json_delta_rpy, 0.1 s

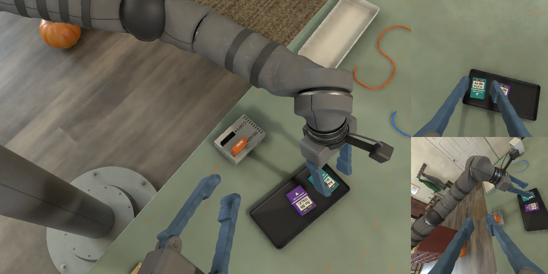R 553 -40 285, 19 88 -43, 70 -43 -57, 27. L 771 68 67, 31 -24 -92, -65 -76 -2, 48. Camera 577 -141 759, -11 36 -93, 99 12 -7

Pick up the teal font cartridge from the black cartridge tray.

{"left": {"position": {"x": 0.7, "y": -1.1, "z": -5.9}, "grip": 0.36}}
